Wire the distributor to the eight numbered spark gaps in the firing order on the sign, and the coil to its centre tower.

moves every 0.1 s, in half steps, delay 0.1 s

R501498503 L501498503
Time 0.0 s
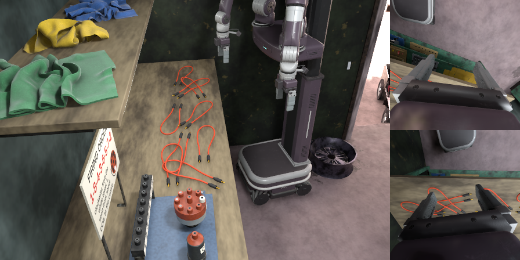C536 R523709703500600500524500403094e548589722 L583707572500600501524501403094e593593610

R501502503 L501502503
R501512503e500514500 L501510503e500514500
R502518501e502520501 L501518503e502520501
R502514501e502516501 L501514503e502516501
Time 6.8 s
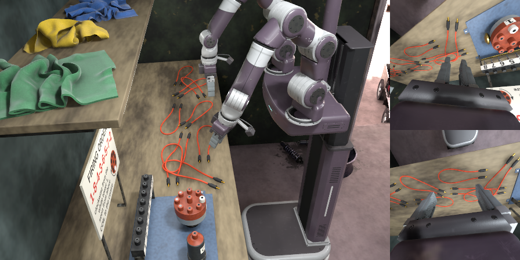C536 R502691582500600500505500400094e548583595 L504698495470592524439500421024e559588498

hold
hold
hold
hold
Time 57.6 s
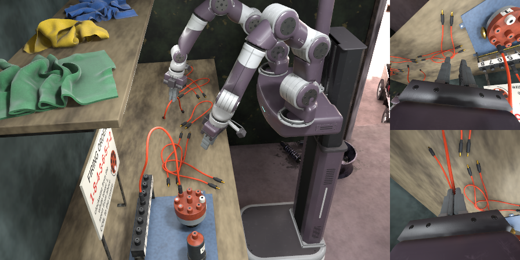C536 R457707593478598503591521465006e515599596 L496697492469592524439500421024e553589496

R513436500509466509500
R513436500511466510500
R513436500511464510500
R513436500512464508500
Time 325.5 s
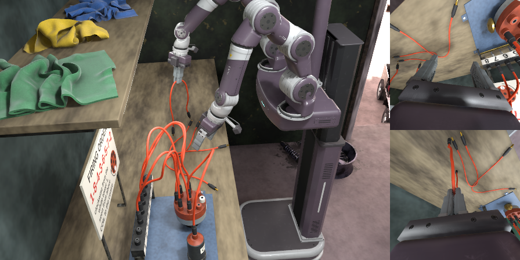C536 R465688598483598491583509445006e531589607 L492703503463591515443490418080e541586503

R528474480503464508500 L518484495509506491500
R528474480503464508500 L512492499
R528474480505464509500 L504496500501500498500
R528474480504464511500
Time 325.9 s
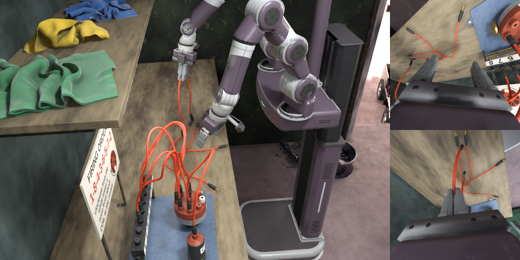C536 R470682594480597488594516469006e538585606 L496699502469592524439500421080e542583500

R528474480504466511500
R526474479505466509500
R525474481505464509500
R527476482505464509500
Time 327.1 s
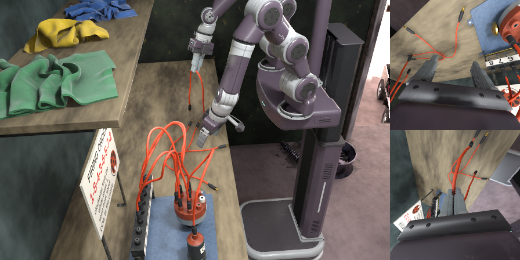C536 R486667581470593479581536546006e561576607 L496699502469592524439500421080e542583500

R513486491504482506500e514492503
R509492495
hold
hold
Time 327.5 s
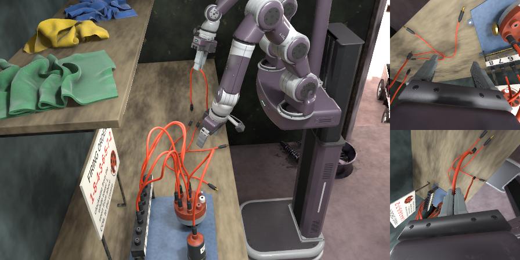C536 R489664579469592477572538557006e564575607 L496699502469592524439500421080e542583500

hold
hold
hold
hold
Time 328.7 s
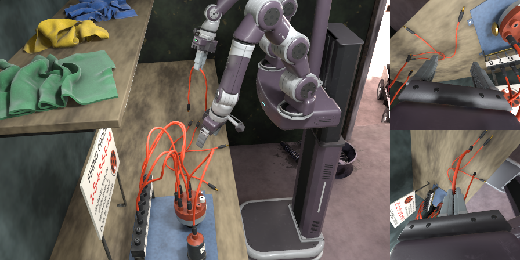C536 R489664579469592477572538557006e564575607 L496699502469592524439500421080e542583500

B500493500
B500482500
B500469500
B500458500
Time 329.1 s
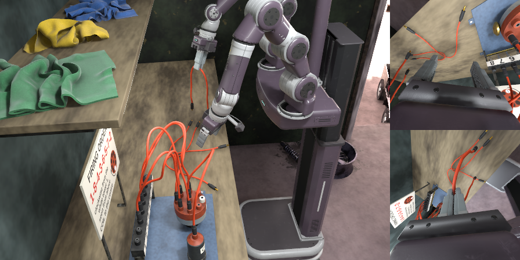C536 R489664581469592478572538558006e564575610 L496699504469592524439501421080e541583503

R502500514 B500449499
B499442499
B499437500
B500435500
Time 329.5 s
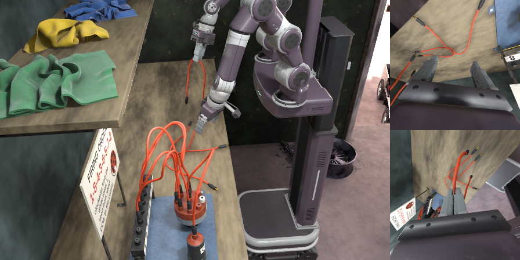C536 R488664604469592477573538557006e563575631 L495699527469592524439500421080e541583525

B500434500
B499435499
B499438499
B500443500
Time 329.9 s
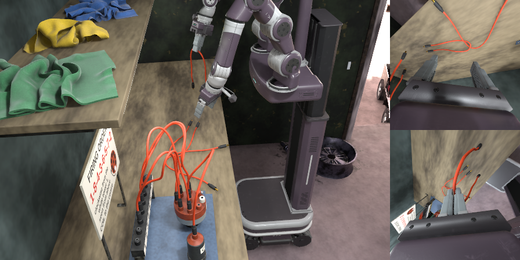C536 R487664631469592477573538557006e562575659 L494699555469592524439500421080e539583552

B500451500
B500461500
B500472500
B500483500
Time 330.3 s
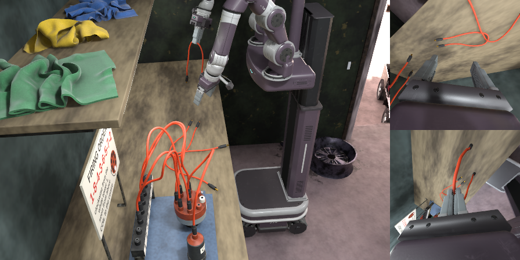C536 R486664654469592477573539557006e562575681 L493699577469592523439500421080e538583574

hold
hold
hold
hold
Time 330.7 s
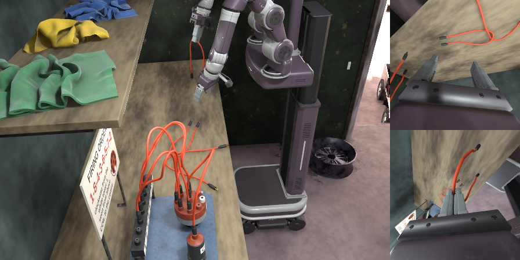C536 R486664657469592477573538557006e561575685 L493699581469592524439500421080e538583578

L503498504
hold
hold
hold
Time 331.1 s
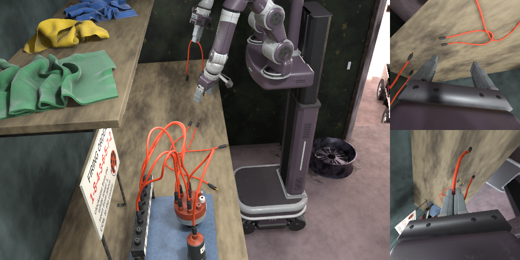C536 R486664657469592477573538557006e561575685 L493699580469592524439500421080e538583578

hold
hold
hold
hold
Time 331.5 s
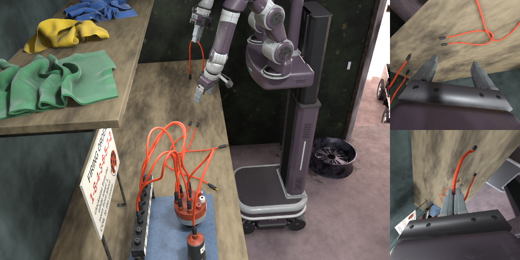C536 R486664657469592477573538557006e561575685 L493699580469592524439500421080e538583578

hold
hold
R502518501e496514498 L506502510505498498500e509512504
R502538501e484514497 L509508522512494499500e505516503
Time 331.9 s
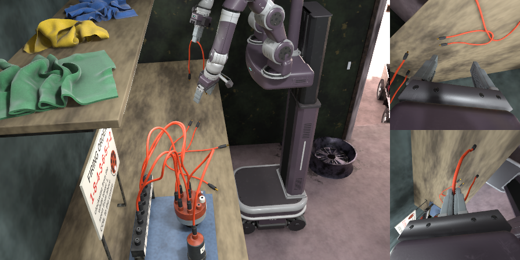C536 R486664657469592477573538557006e561575685 L493699580469592524439500421080e538583578

R502552501e470508492 L515516537519490498500e495518497
R502560501e459504489 L518518549525488499500e481518493
R502566501 L521524557529486501500e475522492
R501560503e480510495 L524526561529484501500e474528494
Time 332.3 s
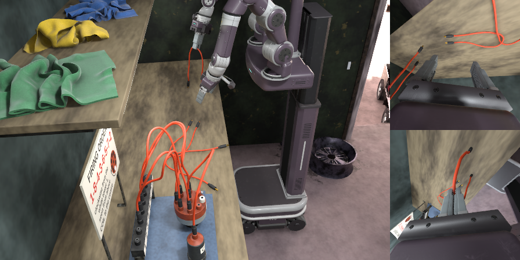C536 R486675657469592477573538557006e555577684 L495702588469589533444511418080e537586578

R501542503e469512491 L524526561525486503500e474532498
R504526502 L524526561520488505500
R504518502 L524526559515490505500
R504514502 L526528560511494505500
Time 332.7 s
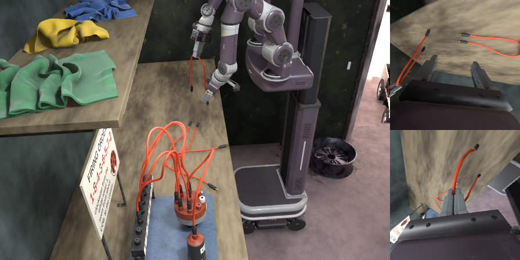C536 R485685657469592477573538557006e549580682 L499708600463581545453525416080e532592578

R502510501 L525528557505498507500
R502510501 L525528557501500507500
R502512501 L525528557496504507500
R502512501 L525530557490508506500
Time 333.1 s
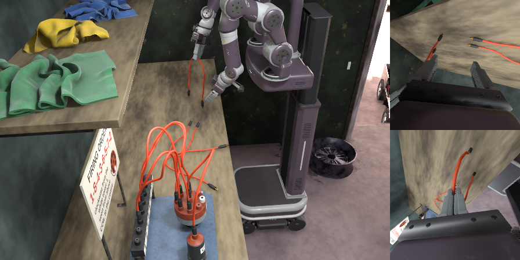C536 R486688657469592477573538557006e547581681 L504714613458577547454527415080e526600584

R503512499 L528530556485512508500
R503510499 L527528554481514511500
R502510501 L524526550479516510500
R502510501 L521522544479518510500
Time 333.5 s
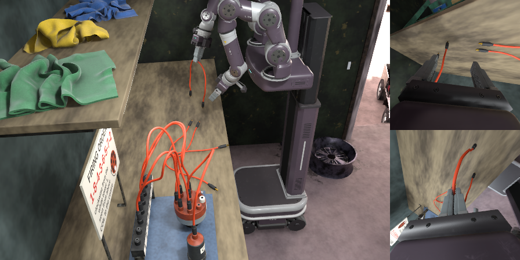C536 R486691657469592477573538557006e545583681 L509721624457579543446515417080e524607601

Re496504498 L515516532482516509500e526510555
R503500499e498500499 L513510520488512507500e523506534
L509504509
R503500499
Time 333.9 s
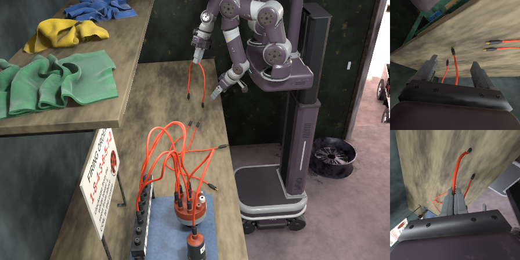C536 R486693657469592477573538557006e544584681 L512725631456582537437501423080e529609614

L500500500500500500500
hold
hold
L503498499
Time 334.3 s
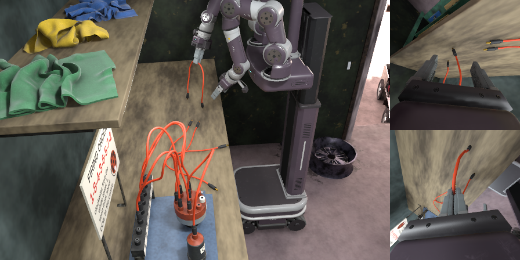C536 R486693657469592477573538557006e544584681 L513725632456582537436500423080e529610615

hold
hold
hold
hold
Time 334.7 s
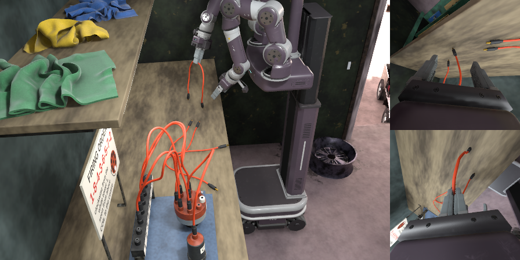C536 R486693657469592477573538557006e544584681 L513725632456582537436500423080e529610615

hold
hold
hold
hold
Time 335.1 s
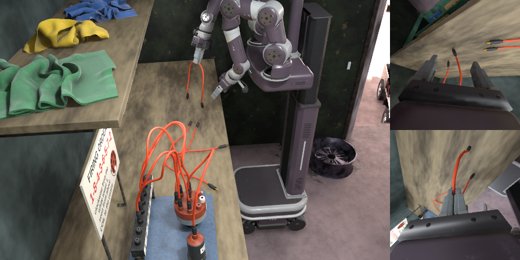C536 R486693657469592477573538557006e544584681 L513725632456582537436500423080e529610615

hold
hold
hold
hold
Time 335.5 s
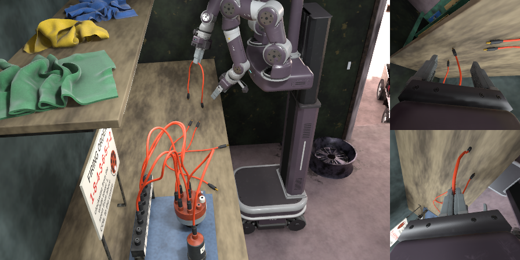C536 R486693657469592477573538557006e544584681 L513725632456582537436500423080e529610615

hold
hold
hold
hold
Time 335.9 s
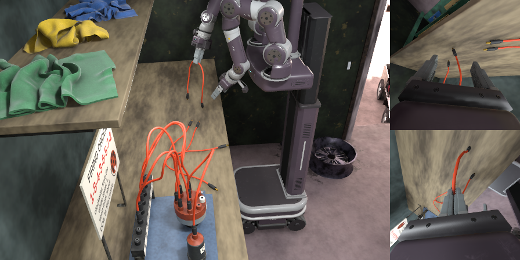C536 R486693657469592477573538557006e544584681 L513725632456582537436500423080e529610615

hold
hold
hold
hold
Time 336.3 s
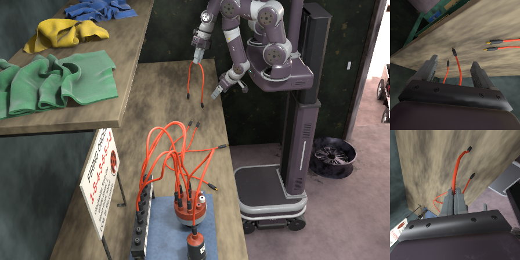C536 R486693657469592477573538557006e544584681 L513725632456582537436500423080e529610615

hold
hold
hold
hold
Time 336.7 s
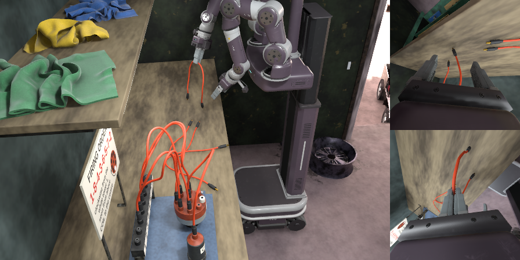C536 R486693657469592477573538557006e544584681 L513725632456582537436500423080e529610615

hold
hold
hold
hold
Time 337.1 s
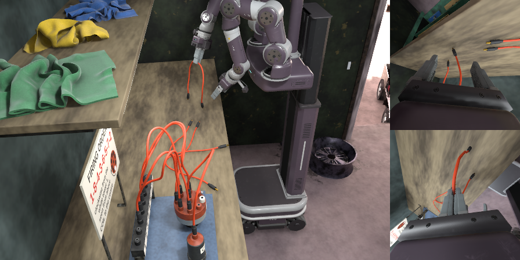C536 R486693657469592477573538557006e544584681 L513725632456582537436500423080e529610615

hold
hold
hold
hold
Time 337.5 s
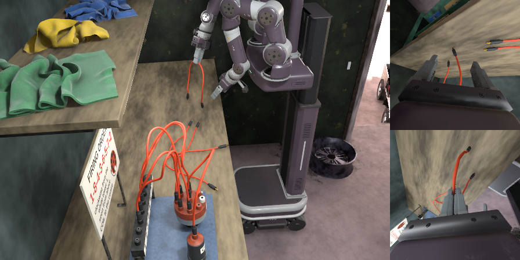C536 R486693657469592477573538557006e544584681 L513725632456582537436500423080e529610615

hold
hold
hold
L496506504504496500465
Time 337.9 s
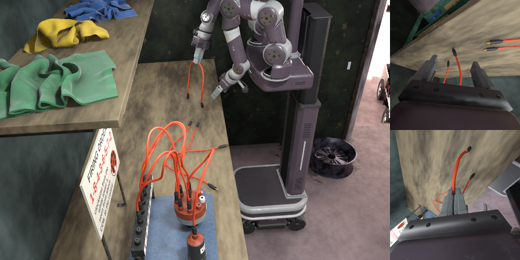C536 R486693657469592477573538557006e544584681 L513725632456582537436500423080e529610615

L490516511510492498500
L484528519515486496500
L480536523519482494500
L475542528521480493500
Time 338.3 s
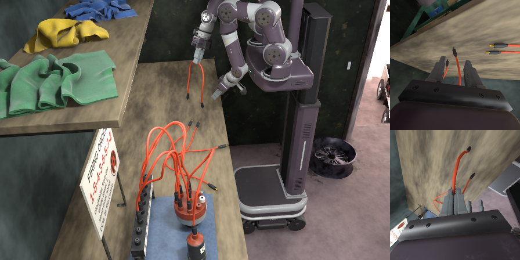C536 R486693657469592477573538557006e544584681 L510730635454580540442508419045e526615616

L472544529524480492500
L472546529526480493500
L473544527526480493489
L476540526522482491500
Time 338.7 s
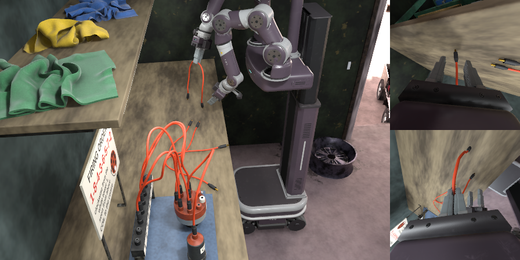C536 R486693657469592477573538557006e544584681 L503740641452575546456525414045e520627619

L478534522517486493500
L478528518513488495500
L480522514511492496500
L478520514508494497500
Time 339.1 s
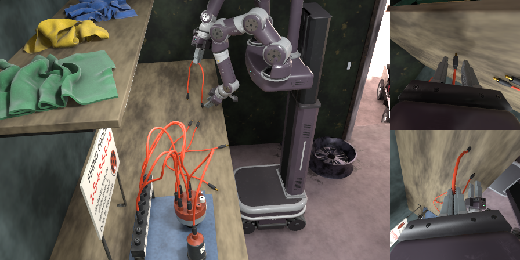C536 R486693657469592477573538557006e544584681 L498748646451571550467538414034e517637621

L474518512505496498500
L475516510
L479514507
L487508505
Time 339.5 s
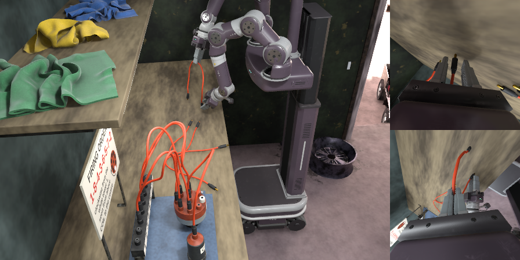C536 R486693657469592477573538557006e544584681 L493752648451570551469541414034e515642621

hold
hold
L503498499500500500466
hold
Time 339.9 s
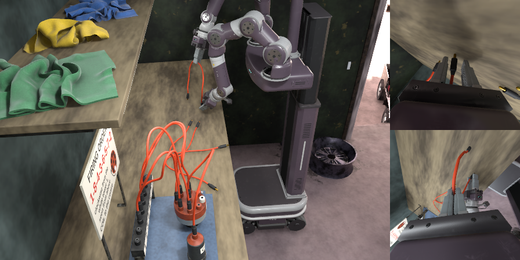C536 R486693657469592477573538557006e544584681 L491753649451570551469541414033e514643621

hold
hold
hold
hold
hold
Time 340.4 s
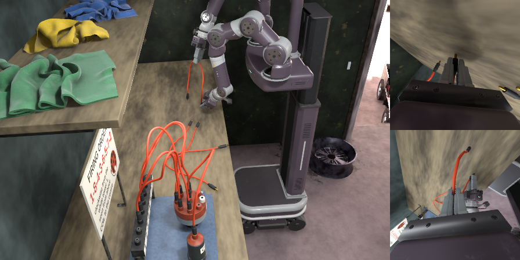C536 R486693657469592477573538557006e544584681 L491752648451570552469541414014e514643621

L506480501500502496500
R503502499 L511460501502506492500
R503502499 L517434502503512486500
R503502499 L522414500500518482500
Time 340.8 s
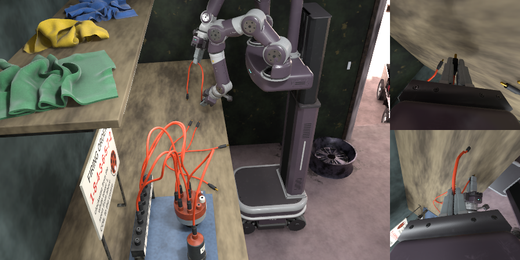C536 R486693657469592477573538557006e544584681 L493747649455572553469543415014e515638620

R503502499 L525400499494522481500
R503502499500500500534e506510501 L527398500487524485500e516428486
Re506508501 L522402500480524490500
R503498504e500502500 L518406500474524498500e570394490
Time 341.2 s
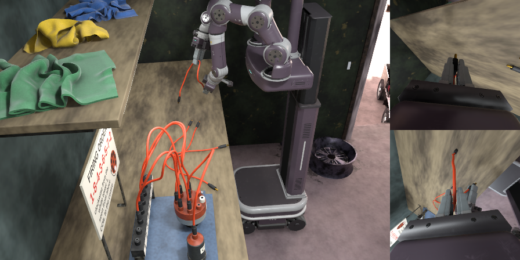C536 R486694657469592477573538557030e544585681 L498727648472579554461543418014e518615615

R506488514e510490507 L513416500472524506500
R513478529 L511430501473522514500
R519470547498504499500 L504436504472520515500
R522472560496510496500 L504442506471518517500
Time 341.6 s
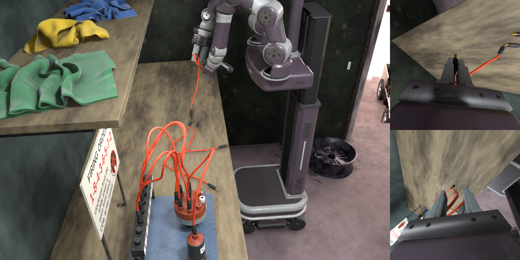C536 R487691661469592477573538557040e547584683 L500711648476587542446524419014e532596614

R514492554492518489500 L500444509471516517500
R506516541488524483500 L497446510471516517500
R500532531486528482500 L493448510472514515500
R497536528486528484500 L490450511475510510500
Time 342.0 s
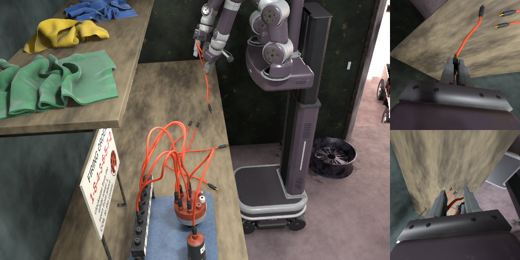C536 R490691672474593474583535543040e550583687 L499699650469591527435500424014e544587614

R499534524487526487500 L492460512479508503500
R498530521488524488500 L495472511484506497500
R499530520488526488500 L496474512487504491500
R498532517486528488500 L498472513491502487500
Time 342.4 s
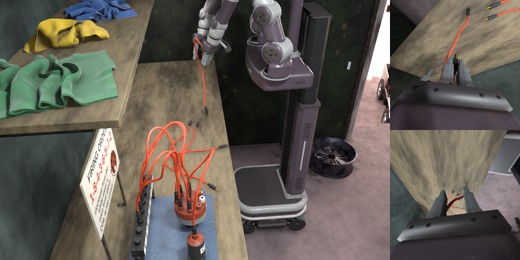C536 R489698677478593469593529522040e542587690 L497692652469594515431489428014e547582616

R497534519483530489500 L502472514495502482500
R497538519484530488500 L501472516500504478500
R497538521486530488500 L500470518505504476500
R495536520485530490500 L500472518512504475500
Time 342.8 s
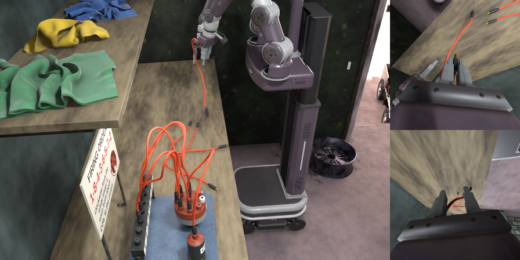C536 R488706682479590463598521498040e535593695 L497686656483598513429497430014e547582616

R495536520484530492500 L500474513515504478500
R497538521484530492500 L502480510514504485500
R497538521484532492500 L502488505509502491500
R494538522484532492500 L501492503
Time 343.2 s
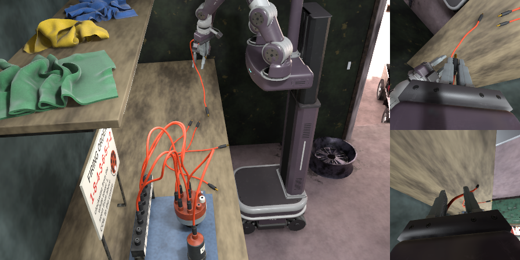C536 R486715686476587456596513474040e529601701 L497681659497597522428514432014e544582615

R494536522486530493540 L502496501
R494534522487530494500 L503498499502500501500
R496528518489526495500
R496522512491520496500
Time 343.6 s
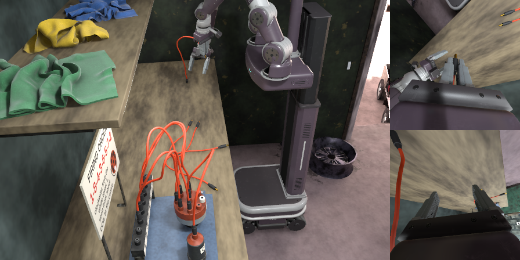C536 R485723691471583453588503452080e525609708 L496681659498597523428515433014e543582615

R499512506494512499500
R502504501
R503498499502502501500
hold
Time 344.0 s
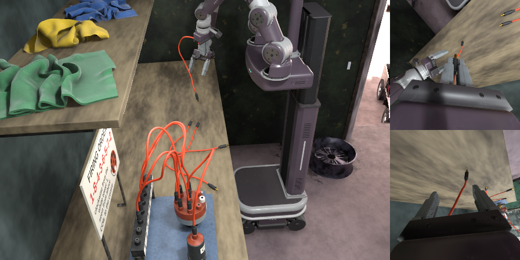C536 R484726692468582452584500445080e524613710 L496681659498597523428515433014e543582615

R501498498
hold
hold
hold
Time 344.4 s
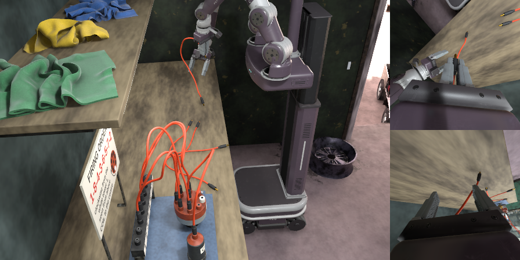C536 R484726692468582452584501445080e524613710 L496681659498597523428515433014e543582615

hold
R502496496 L503498495
hold
R502498496
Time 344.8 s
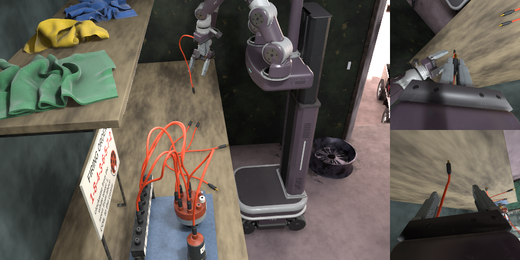C536 R484725692468582452584501445080e524613710 L496681659498597523428515433014e543582614

hold
hold
hold
hold
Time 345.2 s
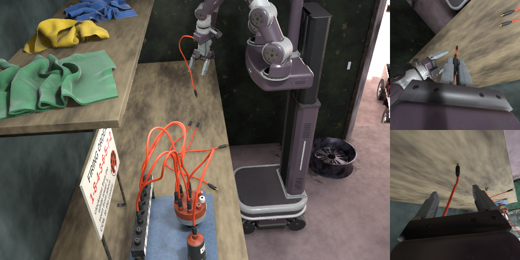C536 R484725692468582452584501445080e524613710 L496681659498597523428515433014e543582614

hold
hold
R504514496499500497465
R506532492499500493500
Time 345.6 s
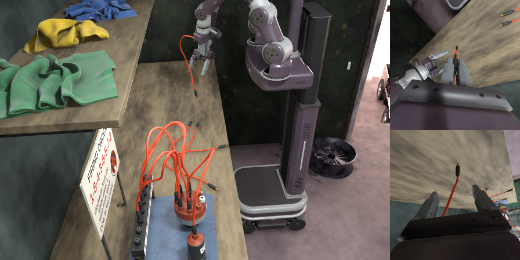C536 R484726692468582452584500445075e524613710 L496681659498597523428515433014e543582614

R509554491499498488500
R511568487499498484500e459554506
R510570485499500484500e456556503
R506562483502500487489e461552498
